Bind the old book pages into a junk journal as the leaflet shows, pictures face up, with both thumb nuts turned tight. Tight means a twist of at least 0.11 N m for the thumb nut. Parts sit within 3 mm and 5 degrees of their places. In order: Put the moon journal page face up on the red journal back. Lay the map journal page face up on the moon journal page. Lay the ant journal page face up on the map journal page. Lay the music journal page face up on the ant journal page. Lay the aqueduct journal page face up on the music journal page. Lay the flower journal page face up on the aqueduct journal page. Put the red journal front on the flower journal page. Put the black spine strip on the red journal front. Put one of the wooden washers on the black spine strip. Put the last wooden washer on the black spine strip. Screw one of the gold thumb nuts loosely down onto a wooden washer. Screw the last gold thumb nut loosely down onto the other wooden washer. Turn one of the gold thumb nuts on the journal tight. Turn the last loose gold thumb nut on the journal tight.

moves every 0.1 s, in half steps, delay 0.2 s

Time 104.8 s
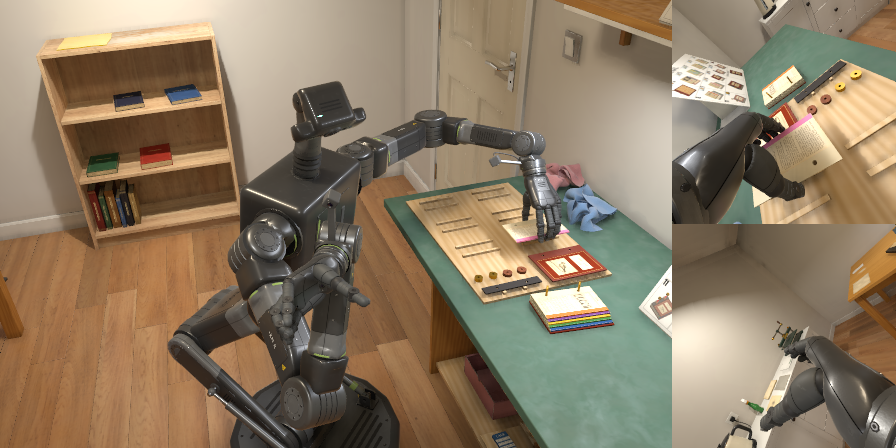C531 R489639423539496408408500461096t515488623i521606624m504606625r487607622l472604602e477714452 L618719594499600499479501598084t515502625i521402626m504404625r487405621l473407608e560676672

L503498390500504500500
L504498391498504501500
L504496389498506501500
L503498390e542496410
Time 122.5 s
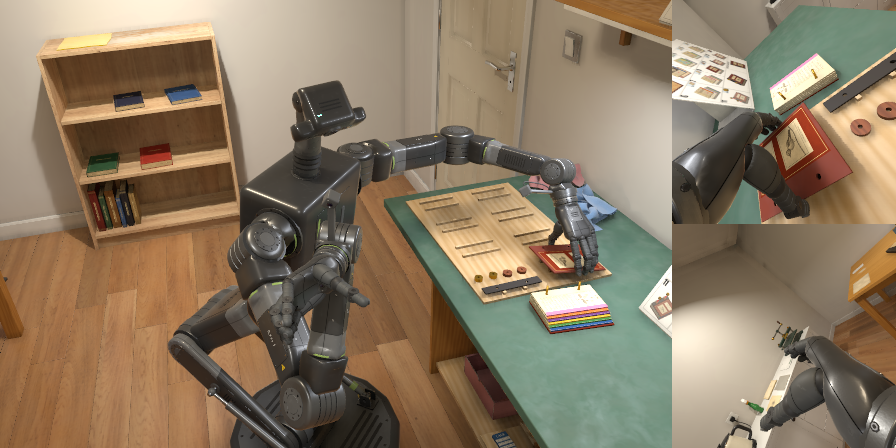C531 R488639423539496408408500461096t515488623i521606624m504606625r487607622l472604602e477714452 L633730578500600500473500596096t515521618i522388621m505387621r488388619l472396602e572681654

L498508501t500499500i500501500
Lt500501500i500499500r500499500
Lt501501499i500499499m500498499r500498499l500498499
Lt500502499i500498499m500497498r500497498l500497498
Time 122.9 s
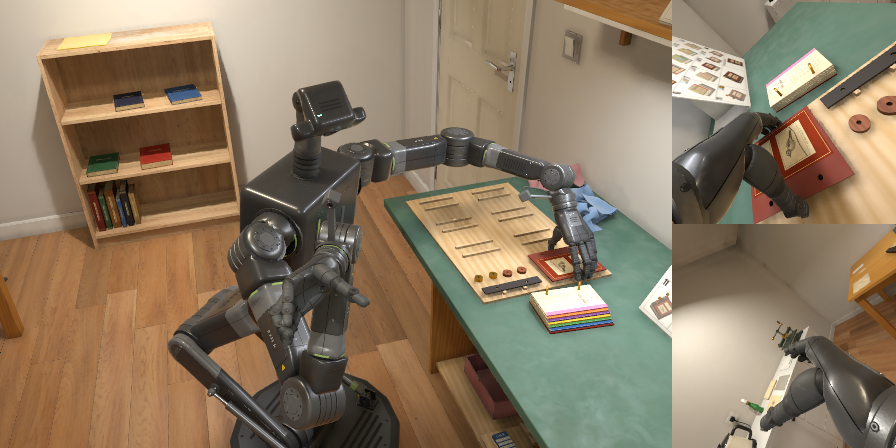C531 R488639423539496408408500461096t515488623i521606624m504606625r487607622l472604602e477714452 L633733578500600500473500596096t514521618i521388621m505387621r488388619l472396602e572682654

Lt499503498i500498498m500496497r500497498l500497498
Lt499503498i500497498m500497498r500497498l500497498
Lt501501499i500495497m500497499r500496497l500491493
Li500496497m500498499
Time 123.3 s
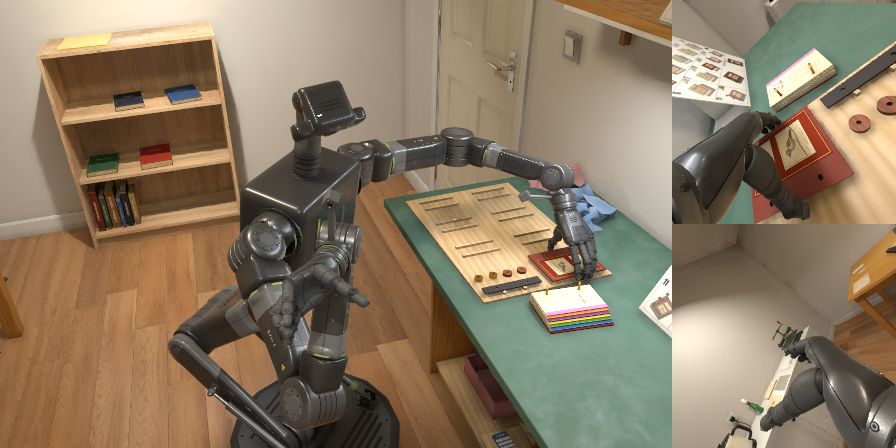C531 R488639423539496408408500461096t515488623i521606624m504606625r487607622l472604602e477714452 L633733578500600500473500596096t514524616i521385619m505384619r488384617l472394601e572682654

Lt501500500i500498498l499493494
hold
hold
Lm499500500
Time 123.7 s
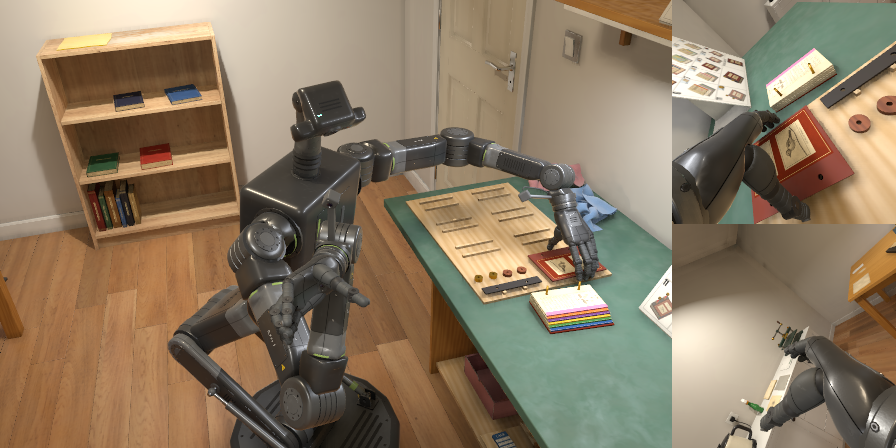C531 R488639423539496408408500461096t515488623i521606624m504606625r487607622l472604602e477714452 L633733578500600500473500596096t515524616i522381616m505381618r488381614l472387596e572682654

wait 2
L498484501
L498472501
L497468499
L497474499
L497482499
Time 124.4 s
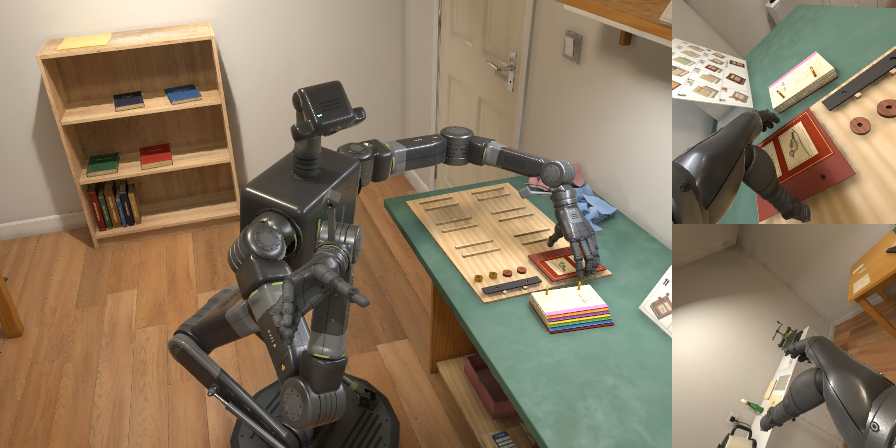C531 R488639423539496408408500461096t515488623i521606624m504606625r487607622l472604602e477714452 L633729578500600500473500596096t515525616i522381616m504381618r488381614l472387596e572681654

L500488500
hold
hold
hold
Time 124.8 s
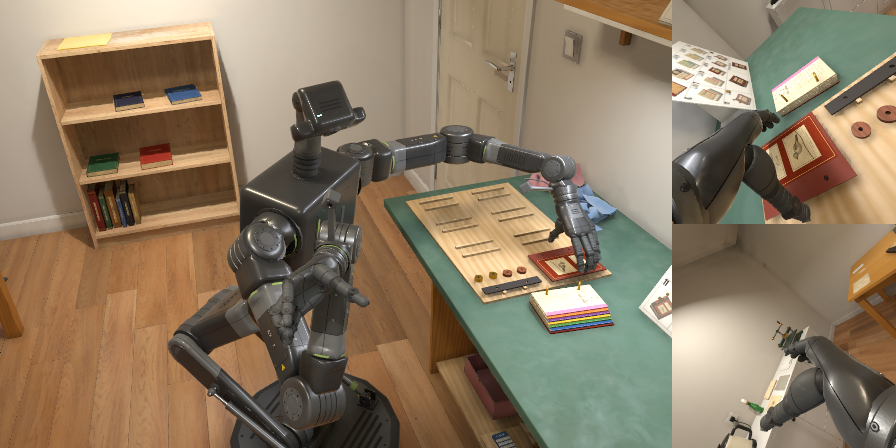C531 R488639423539496408408500461096t515488623i521606624m504606625r487607622l472604602e477714452 L633726578500600500473500596096t515525616i522381616m504381618r488381614l472387596e573680654

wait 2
L497512502
L496524505
L496530505
L498524501
L497516499
